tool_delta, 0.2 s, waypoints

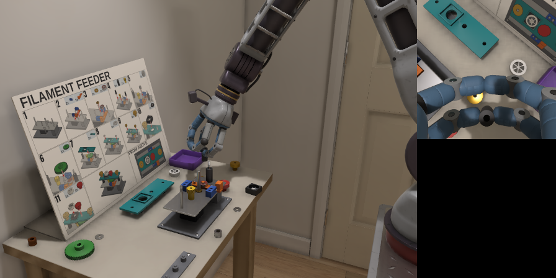R -33 409 925, -47 87 -16, -32 0 95, 0, tips 18 -8 131, 18 5 131, -18 13 130, -18 -14 130. Base. Camera 495, 0 37 93, 100 1 0

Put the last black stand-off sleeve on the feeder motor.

R536449493512500481500t500502499i500496498m500496498r500504498
